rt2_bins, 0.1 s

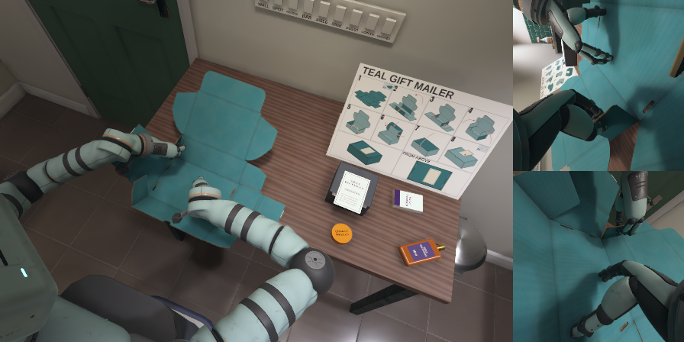R 490 -43 815, 0 -1 -100, 81 59 -1, 81, tips 13 -11 103, 18 89 104, 4 89 105. L 593 95 874, 65 21 -73, -21 97 9, 0, tips 12 -36 102, 18 -45 104, 4 -48 105. Base. Camera 176 -320 1686, 46 17 -87, 37 -93 2

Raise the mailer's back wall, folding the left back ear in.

0 128 128 128 128 128 128 0 128 128 128 128 128 128 128 128 128 122 128 127 127 133 129 255 129 128 127 128 128 128 128 128 128 128 128 128
